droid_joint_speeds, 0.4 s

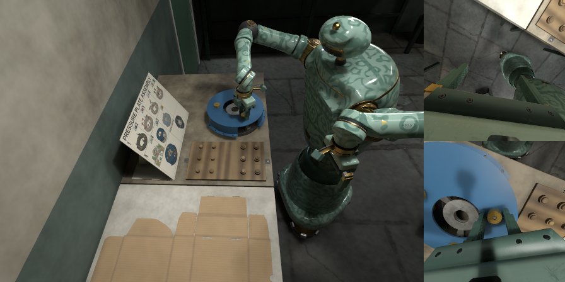R joints 122 26 -106 109 -103 94 -147, 455 -79 84, 0 -1 -100, -32 95 -1, 38. L joints 43 137 -14 134 164 -96 50, 284 378 221, 0 0 -100, 0 -100 0, 110. Torso joints 237. Base. Camera 661 785 925, -3 -66 -75, -99 14 -8

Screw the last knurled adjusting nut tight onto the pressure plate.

[0.00, 0.00, 0.00, 0.00, 0.00, 0.00, -0.01, 1.00, 0.00, 0.00, 0.00, 0.00, 0.00, 0.00, 0.00, 0.00, 0.000, 0.000, 0.000, 0.000]
